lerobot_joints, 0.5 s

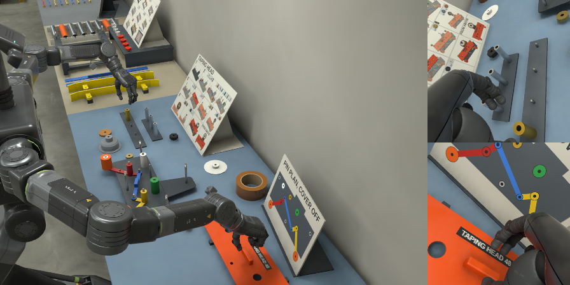R joints 90 62 -106 76 80 -38 22, 579 -438 74, 0 0 -100, 100 0 0, 38, tips 15 20 124, 24 73 125, 6 74 125, -10 40 66, -21 39 60. L joints 85 79 -92 70 128 -69 -74, 436 509 116, 0 -1 -100, -55 84 0, 47, tips 15 -16 124, 24 -78 126, 7 -78 125, -10 -40 66, -21 -39 60. Torso joints 331. Base. Camera 128 -1243 1063, 32 76 -56, 92 -38 1
{"right_j1.pos": 90.0, "right_j2.pos": 61.9, "right_j3.pos": -105.9, "right_j4.pos": 76.0, "right_j5.pos": 80.3, "right_j6.pos": -38.2, "right_j7.pos": 21.9, "right_grip.pos": 40, "right_thumb_x.pos": 15.4, "right_thumb_y.pos": 20.0, "right_thumb_z.pos": 124.1, "right_index_x.pos": 24.1, "right_index_y.pos": 73.5, "right_index_z.pos": 125.3, "right_middle_x.pos": 5.9, "right_middle_y.pos": 73.5, "right_middle_z.pos": 125.4, "right_ring_x.pos": -9.8, "right_ring_y.pos": 40.1, "right_ring_z.pos": 65.9, "right_little_x.pos": -21.3, "right_little_y.pos": 39.0, "right_little_z.pos": 59.7, "left_j1.pos": 85.4, "left_j2.pos": 78.8, "left_j3.pos": -92.4, "left_j4.pos": 70.4, "left_j5.pos": 127.7, "left_j6.pos": -69.2, "left_j7.pos": -74.4, "left_grip.pos": 49, "left_thumb_x.pos": 15.2, "left_thumb_y.pos": -15.6, "left_thumb_z.pos": 124.2, "left_index_x.pos": 24.0, "left_index_y.pos": -77.5, "left_index_z.pos": 125.5, "left_middle_x.pos": 6.7, "left_middle_y.pos": -78.2, "left_middle_z.pos": 125.0, "left_ring_x.pos": -9.7, "left_ring_y.pos": -39.9, "left_ring_z.pos": 65.7, "left_little_x.pos": -21.1, "left_little_y.pos": -38.8, "left_little_z.pos": 59.7, "t1.pos": 330.6, "forward.pos": 0.0, "left.pos": 0.0, "turn_left.pos": 0.0}

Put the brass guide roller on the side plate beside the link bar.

{"right_j1.pos": 90.0, "right_j2.pos": 61.9, "right_j3.pos": -105.9, "right_j4.pos": 76.0, "right_j5.pos": 80.2, "right_j6.pos": -38.2, "right_j7.pos": 21.9, "right_grip.pos": 40, "right_thumb_x.pos": 15.4, "right_thumb_y.pos": 20.1, "right_thumb_z.pos": 124.1, "right_index_x.pos": 24.1, "right_index_y.pos": 73.5, "right_index_z.pos": 125.3, "right_middle_x.pos": 6.0, "right_middle_y.pos": 73.6, "right_middle_z.pos": 125.4, "right_ring_x.pos": -9.8, "right_ring_y.pos": 40.2, "right_ring_z.pos": 66.0, "right_little_x.pos": -20.7, "right_little_y.pos": 38.9, "right_little_z.pos": 59.3, "left_j1.pos": 82.6, "left_j2.pos": 78.7, "left_j3.pos": -92.8, "left_j4.pos": 69.9, "left_j5.pos": 128.9, "left_j6.pos": -65.9, "left_j7.pos": -75.6, "left_grip.pos": 50, "left_thumb_x.pos": 15.3, "left_thumb_y.pos": -15.6, "left_thumb_z.pos": 124.3, "left_index_x.pos": 24.0, "left_index_y.pos": -77.6, "left_index_z.pos": 125.5, "left_middle_x.pos": 6.6, "left_middle_y.pos": -78.2, "left_middle_z.pos": 125.0, "left_ring_x.pos": -9.7, "left_ring_y.pos": -40.1, "left_ring_z.pos": 65.1, "left_little_x.pos": -20.9, "left_little_y.pos": -38.7, "left_little_z.pos": 59.7, "t1.pos": 330.6, "forward.pos": 0.1, "left.pos": 0.0, "turn_left.pos": 0.0}
